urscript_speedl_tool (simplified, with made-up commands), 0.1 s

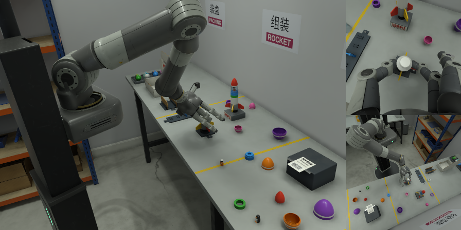R 78 657 1230, 52 78 35, 58 -3 -81, 30, tips 0 -27 175, 30 96 176, 0 27 178, -30 95 176. Camera 742, -4 46 89, 100 10 0

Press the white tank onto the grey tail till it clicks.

speedl(in_tool([-0.010, 0.000, 0.013, 0.00, 0.00, 0.00]), a=5)
rq_move(229)
set_thumb([0.000, -0.114, 0.051])
set_index([0.000, 0.000, 0.000])
set_middle([0.000, 0.172, 0.106])
set_ring([0.000, 0.000, 0.000])
